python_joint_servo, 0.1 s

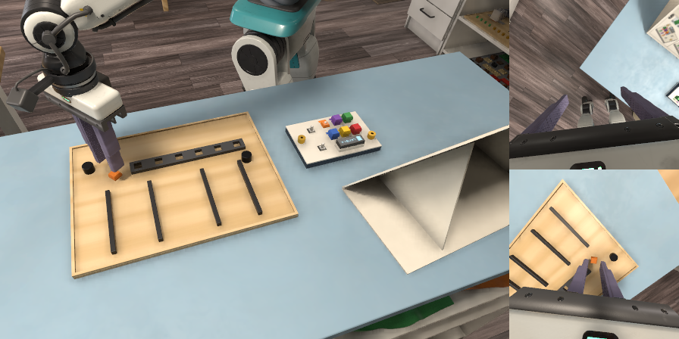R joints 106 72 102 71 75 67 -41, -70 -737 57, 0 0 -100, -99 15 0, 28. L joints 99 12 -87 88 99 -95 77, 441 0 234, 0 0 -100, 0 -100 0, 128. Torso joints 390. Base. Camera 342 -1037 552, -25 60 -76, 91 41 3
right.servo_j([1.849, 1.256, 1.782, 1.235, 1.315, 1.162, -0.708])
right.gripper.move(0.028)
left.servo_j([1.724, 0.210, -1.517, 1.540, 1.719, -1.660, 1.342])
left.gripper.move(0.128)
torso.move(0.390)
base.move(0.000, 0.000, 0.000)

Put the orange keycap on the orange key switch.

right.servo_j([1.850, 1.251, 1.781, 1.242, 1.320, 1.158, -0.710])
